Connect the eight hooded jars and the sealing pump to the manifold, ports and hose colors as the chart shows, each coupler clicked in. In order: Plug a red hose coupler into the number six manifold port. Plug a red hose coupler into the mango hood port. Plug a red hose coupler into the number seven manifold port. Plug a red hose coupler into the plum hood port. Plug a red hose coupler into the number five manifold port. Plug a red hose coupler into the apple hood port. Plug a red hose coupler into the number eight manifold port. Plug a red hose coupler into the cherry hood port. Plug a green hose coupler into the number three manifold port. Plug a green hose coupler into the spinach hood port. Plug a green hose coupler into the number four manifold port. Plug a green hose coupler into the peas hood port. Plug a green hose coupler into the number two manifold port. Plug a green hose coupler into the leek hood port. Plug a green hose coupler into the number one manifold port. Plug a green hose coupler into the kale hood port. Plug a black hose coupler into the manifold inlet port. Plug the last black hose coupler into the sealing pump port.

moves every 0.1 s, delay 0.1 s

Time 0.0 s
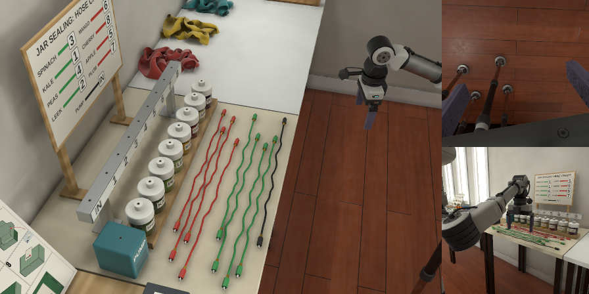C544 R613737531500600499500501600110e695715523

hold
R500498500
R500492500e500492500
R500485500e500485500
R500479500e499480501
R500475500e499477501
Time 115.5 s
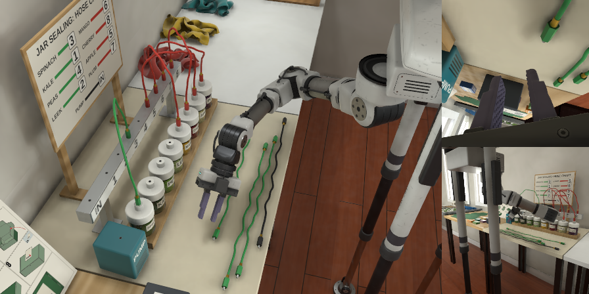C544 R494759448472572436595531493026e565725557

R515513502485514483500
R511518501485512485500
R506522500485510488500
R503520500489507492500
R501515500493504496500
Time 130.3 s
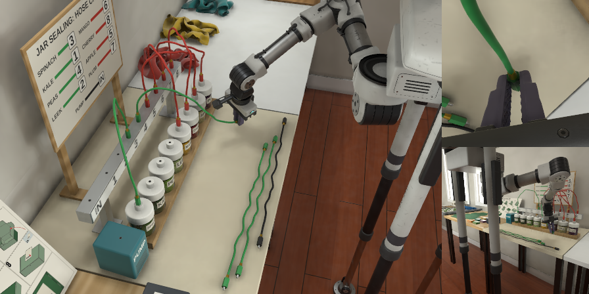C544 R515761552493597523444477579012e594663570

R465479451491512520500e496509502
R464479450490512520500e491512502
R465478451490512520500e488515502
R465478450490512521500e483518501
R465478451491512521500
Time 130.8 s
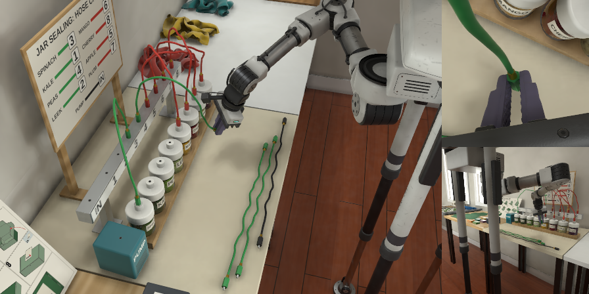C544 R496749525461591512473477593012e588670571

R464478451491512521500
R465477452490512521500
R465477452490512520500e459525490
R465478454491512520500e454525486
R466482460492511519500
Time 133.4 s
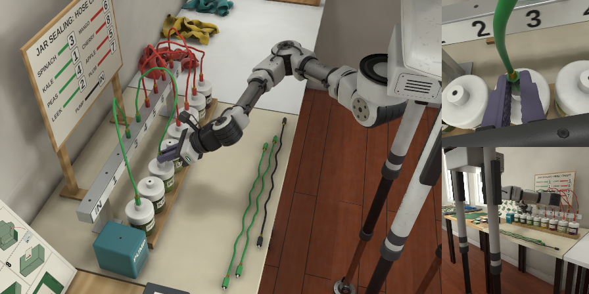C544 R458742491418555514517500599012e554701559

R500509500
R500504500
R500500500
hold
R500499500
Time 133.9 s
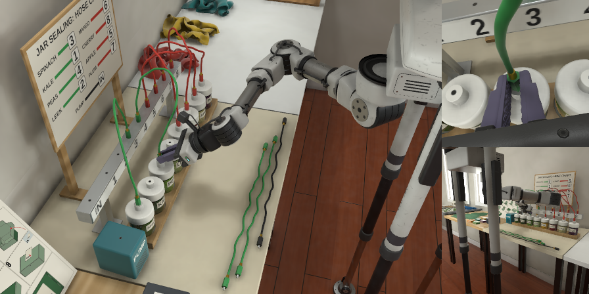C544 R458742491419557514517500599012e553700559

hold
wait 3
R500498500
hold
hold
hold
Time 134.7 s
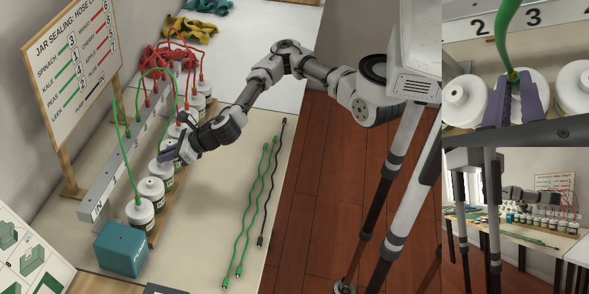C544 R458742491419557514517500599012e553700559

R500499500500500500514
hold
hold
hold
hold
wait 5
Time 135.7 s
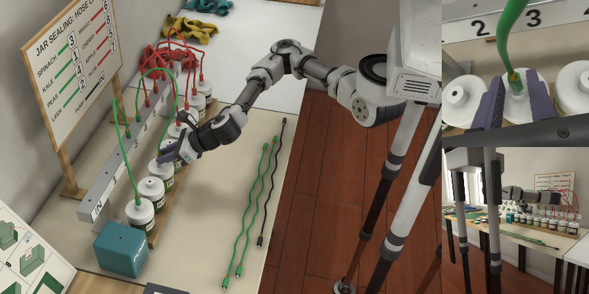C544 R458742491419557514517500599026e553699559

R501501500
hold
R500501500
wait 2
R507498499
R515497497499500500500e505498503
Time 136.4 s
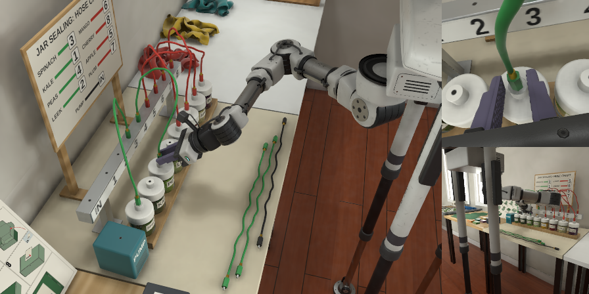C544 R459742491419557514517500599026e553700559

R524496492497500498500e507497505
R530497487495498495500e509499505
R529502480490496489500e509501506
R524507473484494484500e506504503
R519510468481494481500e500508498
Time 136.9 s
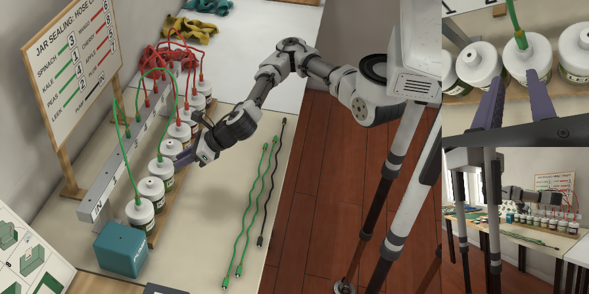C544 R474742481428570499512514598026e558700562

R517511467481494479500e496507496
R517512465482495477500
R518512464483498475500
R519512463484500474500
R519511463485502474500e480515482
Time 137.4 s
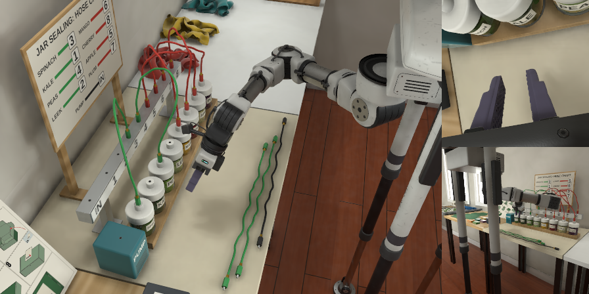C544 R483748462465588469520539590026e552706557

R519511462486505474500e479514480
R520511462488507474500
R520511462489510474500
R518510462490513475500
R517509463491515477500e489519480
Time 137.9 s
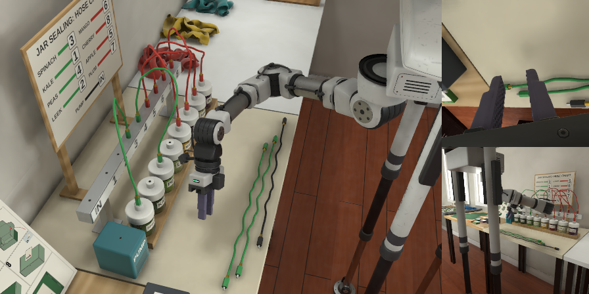C544 R494754441501587451554541574026e542716545

R516509464491518478500e494519483
R515508465491520480500
R514508465492522482500
R512508467492524485500
R510508468492525487500
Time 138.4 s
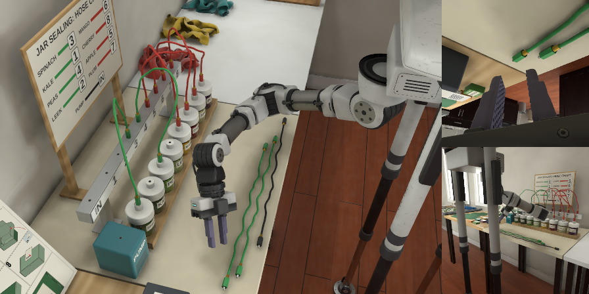C544 R502758422509576435589524540026e541728537

R509508471491525488500
R508510474491525489500e517528493
R505516480490522489500e523530494
R503521486489517490500e529533494
R501520493490512492500e527527495
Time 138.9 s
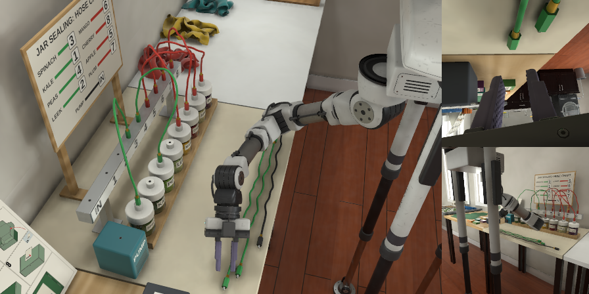C544 R505766409494562422600506497026e552744533

R500516497493507494500
R500509499496503497500
hold
hold
hold
R500505501500499500500
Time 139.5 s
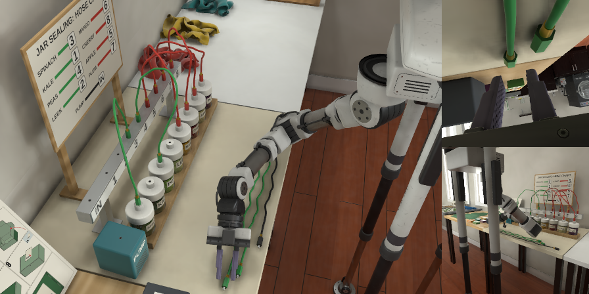C544 R505770408492557418600500490026e558749532

R500511502
R500513502
R500511500
R500506500
hold
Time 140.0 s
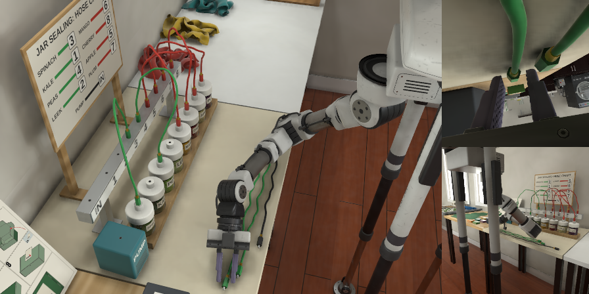C544 R505775409493557418600500491026e560751532

hold
R500500500501500500474
hold
hold
hold
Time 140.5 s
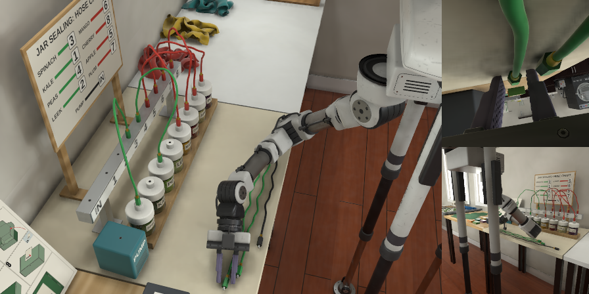C544 R505775409493558419600500491023e559751532

hold
hold
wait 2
R500494500501499501500
R499486501502498501500
R497477504505496503500e480482505
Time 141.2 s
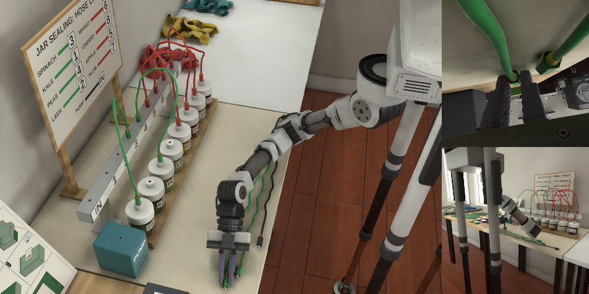C544 R505774409493559419600501492013e558749532

R495470509509494505500e472472507
R489470518515491507500e465461508
R483472526518489509500e463452508
R477474532521487510500
R475475535523486511500
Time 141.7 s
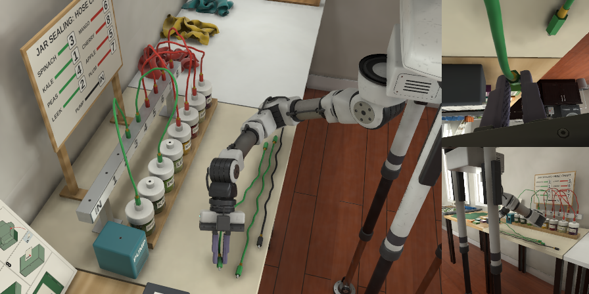C544 R499759419496576435599513509013e540727536

R475474536523486511500
R475474536523486511500e477444500
R474475537523486511500e482446499
R473474537523486512500e486448497
R473474537523486512500
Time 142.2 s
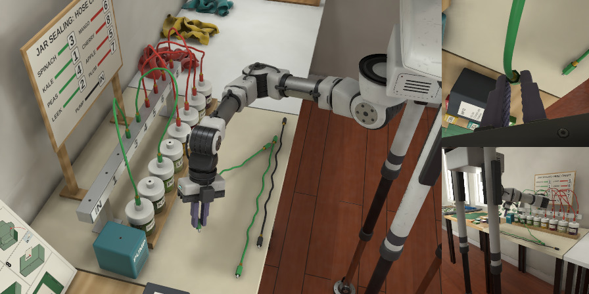C544 R485745439490595471588522543013e529698537

R472473537524486512500
R472472537524487511500
R472472536523487511500
R470474536522487511500e502463498
R466477536521487511500e503467498
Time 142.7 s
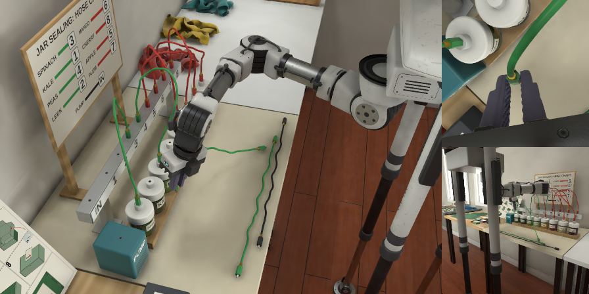C544 R469730459472596509568514572013e527676534

R459483535518489510500e502477497
R453490534515491508500e500487496
R451496531512493506500e498494495
R452501529508495505500e496500494
R457505525504498503500e495505494
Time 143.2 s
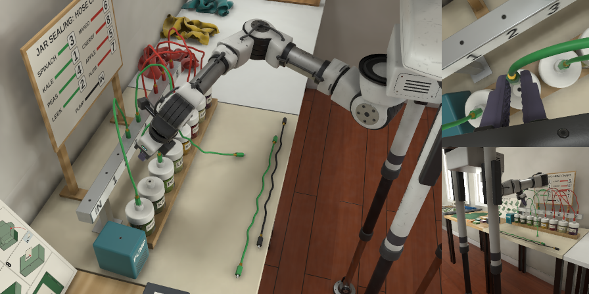C544 R446724478455585529553499585013e527669532

R463506521502499501500e495507494
R473506514
R484505509
R492503504499500501500
hold
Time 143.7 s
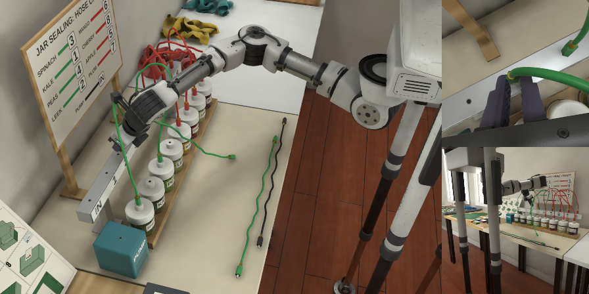C544 R431726487454583531552497586013e524672530

hold
hold
hold
hold
hold
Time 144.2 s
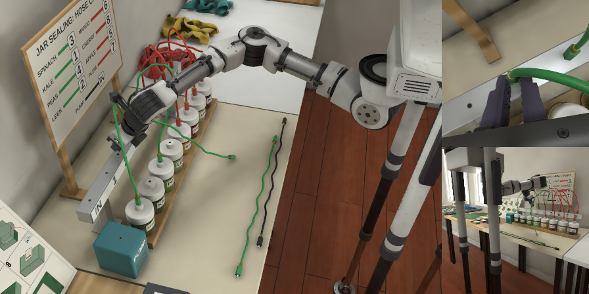C544 R430726487453583530552498586013e524672530

hold
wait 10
R500503500
R500506500501500501500
R501509500
R501511500
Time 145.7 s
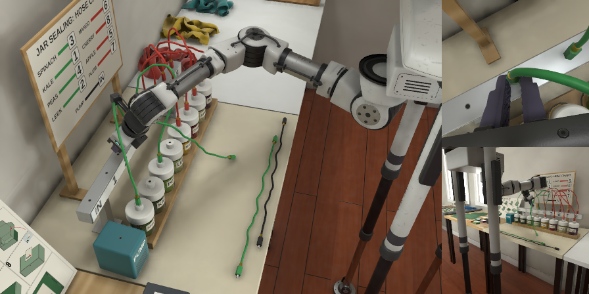C544 R431729487452582531552497586013e524674530

R500512500
R500513500
R500514500e499502499
R500514500e499502499
R500513500
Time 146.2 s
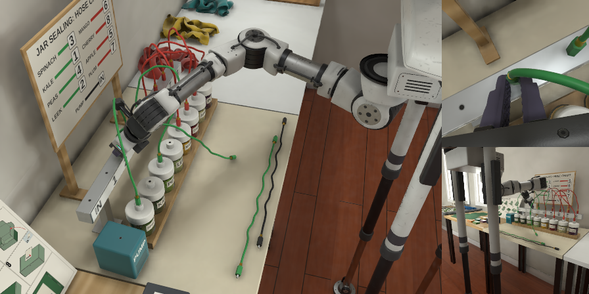C544 R431732487451581532552498586013e524675530

R500508500
R500504500
R500499500
R500498500
hold
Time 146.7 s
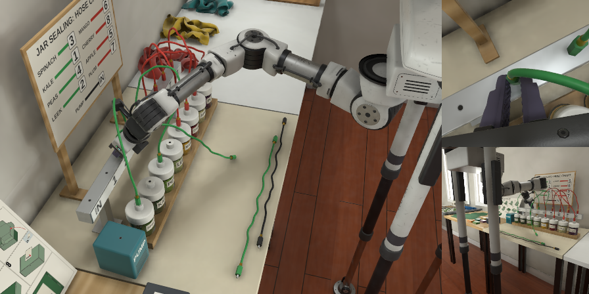C544 R430732487452582531552497586013e524675530

hold
hold
R500498500500500500513
hold
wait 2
R501500500
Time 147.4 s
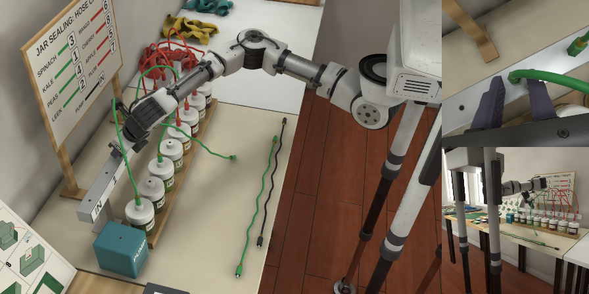C544 R430731487453582531552498586026e524675530

hold
hold
hold
R505499497
R512498493
